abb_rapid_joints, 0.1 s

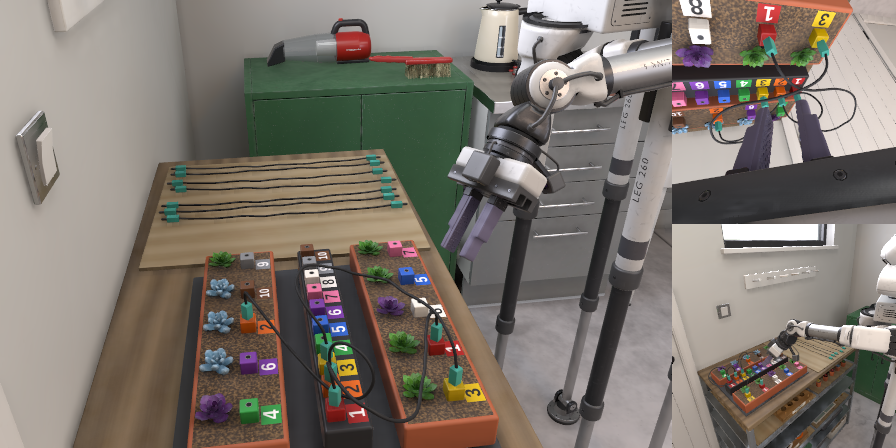R joints -114 110 86 127 97 50 146, 625 322 207, 59 21 -78, -20 97 11, 24. Torso joints 677. Base. Camera 1015 884 609, -32 -81 -48, -93 37 -1
MoveAbsJ [-113.6,109.9,85.5,127.1,97.3,50.3,146.1], vmax, fine, tool0;
g_MoveTo 23.7;
Set_torso [677.0];
Set_base [0.0,0.0,0.0];

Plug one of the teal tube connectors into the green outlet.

MoveAbsJ [-108.1,109.9,80.0,130.0,91.0,64.6,144.4], vmax, fine, tool0;
Set_base [0.1,0.1,0.0];
